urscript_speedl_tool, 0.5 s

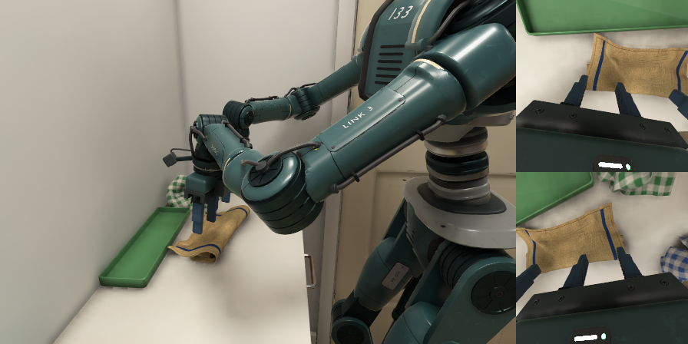R -75 344 846, -13 99 4, 24 -1 97, 53. L -118 349 689, -13 99 3, 35 2 94, 51. Base. Camera 1208, 0 32 95, 100 0 0

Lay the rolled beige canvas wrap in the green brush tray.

speedl(in_tool([0.000, 0.017, 0.002, 0.03, -0.06, -0.59]), a=5) # right
rq_move(55) # right
speedl(in_tool([-0.007, -0.007, -0.001, -0.02, -0.06, 0.59]), a=5) # left
rq_move(56) # left
set_base([0.000, 0.000, 0.000])
